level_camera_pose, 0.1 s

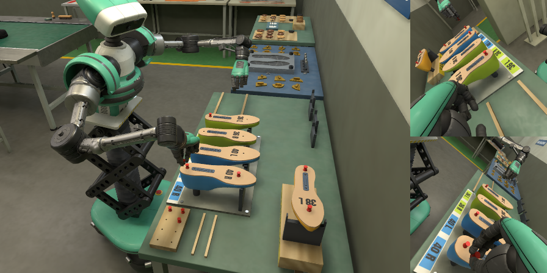R -87 607 763, 2 100 7, 29 -7 95, 3, tips 15 37 124, 24 54 126, 6 56 125, -10 42 56, -22 42 51. L 128 633 1325, -1 100 1, 24 -1 97, 13, tips 17 -27 107, 17 -66 108, 6 -43 74, -10 -40 66, -22 -39 59. Base. Camera 802, -2 56 83, 100 3 0
R478652441502600507529493595003t500500500i500500500m500500500r500500500l500500500 L532658581499600501524499597013t500500500i500500500m500500500r500500500l500500500 B500500500

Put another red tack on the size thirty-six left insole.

R486651452502600507533492594000t501510497i498494498m500495498r500501499l501499501 L532658581499600501524500597013l501499500
